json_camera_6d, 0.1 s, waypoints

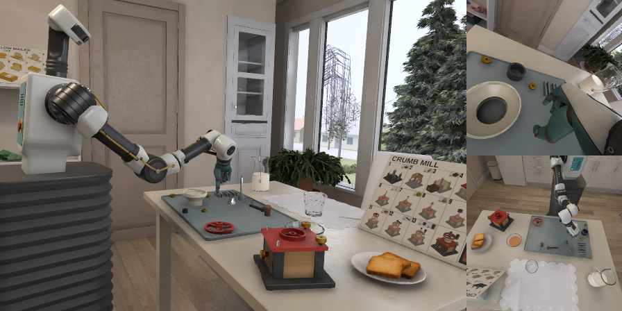R -69 144 1432, -9 99 10, -4 -10 99, 30, tips 15 16 124, 15 78 126, 6 44 74, -10 40 66, -22 39 60. Base. Camera 1143, 3 -99 -12
{"arm": {"position": [-0.069, 0.144, 1.432], "rotation": [-0.995, -0.091, -0.044, -0.035, -0.099, 0.994], "gripper": 0.030, "thumb": [0.015, 0.016, 0.124], "index": [0.015, 0.078, 0.126], "middle": [0.006, 0.044, 0.074], "ring": [-0.010, 0.040, 0.066], "little": [-0.022, 0.039, 0.060]}, "base": [0.000, 0.000, 0.000]}

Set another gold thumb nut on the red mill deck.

{"arm": {"position": [-0.106, 0.145, 1.495], "rotation": [-0.969, -0.015, -0.245, -0.242, -0.122, 0.963], "gripper": 0.030, "thumb": [0.015, 0.016, 0.124], "index": [0.015, 0.078, 0.126], "middle": [0.006, 0.044, 0.074], "ring": [-0.010, 0.040, 0.066], "little": [-0.021, 0.039, 0.060]}, "base": [0.001, -0.001, 0.000]}
